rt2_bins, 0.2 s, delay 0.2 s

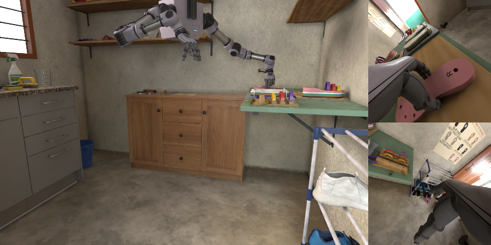R 412 -310 1102, 0 0 -100, 100 0 0, 96, tips 15 -12 123, 26 105 124, 5 106 125, -16 106 122, -40 102 103. L 378 606 885, 1 -1 -100, -55 83 -1, 62, tips 15 -8 124, 24 -86 126, 5 -86 126, -11 -40 66, -27 -38 59. Base. Camera 1391 -1272 1049, -72 66 -22, 68 73 0

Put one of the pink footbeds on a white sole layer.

0 128 128 128 128 128 128 0 128 128 128 128 128 128 128 128 128 128 128 128 128 128 128 128 128 128 128 128 128 140 128 132 128 128 124 127 128 123 128 128 128 128 128 128 128 128 128 128
